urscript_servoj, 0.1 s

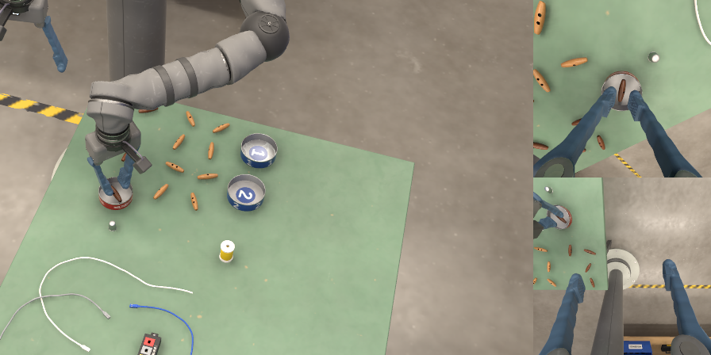R joints 101 40 -89 111 -118 117 -147, 469 -147 1060, 0 0 -100, 0 -100 0, 124. L joints 74 15 -83 74 108 -107 128, 587 38 848, 0 0 -100, 58 -81 0, 20. Camera 1635 230 2300, -60 6 -79, -5 99 12
servoj([1.7648, 0.6955, -1.5465, 1.9358, -2.0582, 2.0337, -2.5708]) # right
rq_move(0) # right
servoj([1.2866, 0.2581, -1.4540, 1.2916, 1.8867, -1.8656, 2.2405]) # left
rq_move(214) # left

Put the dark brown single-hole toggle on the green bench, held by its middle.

servoj([1.2469, 0.2484, -1.4574, 1.2630, 1.8335, -1.8238, 2.2039]) # left
